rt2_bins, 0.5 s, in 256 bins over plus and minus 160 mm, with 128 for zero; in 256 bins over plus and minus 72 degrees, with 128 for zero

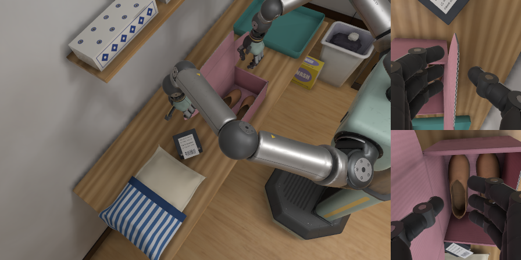R 598 -122 278, 16 7 -98, -99 0 -16, 28, tips 0 -23 145, 23 22 147, 0 22 147, -23 22 146. L 673 263 334, 13 -14 -98, 99 3 12, 27, tips 0 23 145, 23 -22 146, 0 -22 146, -23 -22 146. Base. Camera 219 620 1276, 34 -29 -90, -81 -58 -12

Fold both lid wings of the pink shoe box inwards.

0 160 47 174 133 131 128 198 128 128 128 128 128 128 128 128 128 128 128 128 128 128 128 128 128 128 198 128 128 128 128 128 128 128 128 128 128 128 128 128 128 128
